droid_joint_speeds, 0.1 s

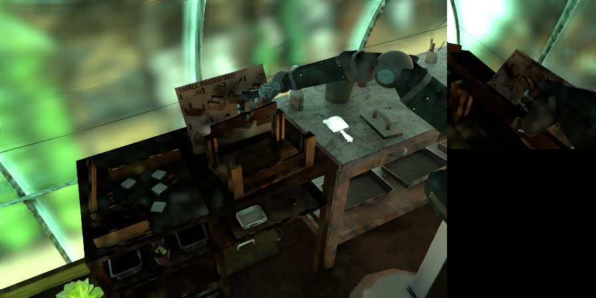R joints 51 51 65 16 19, 569 -589 191, 29 -4 -96, 40 -90 16, 7, tips 15 33 124, 24 58 124, 6 53 125. Torso joints 679. Base. Camera 804 502 908, -10 -78 -62, -98 20 -10

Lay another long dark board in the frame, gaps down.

[0.00, 0.01, 0.02, -0.04, 0.00, 1.00, 0.011, 0.000, -0.010, 0.000, 0.000, 0.000, 0.000, 0.000, 0.000, 0.000, 0.000, 0.000, 0.00]
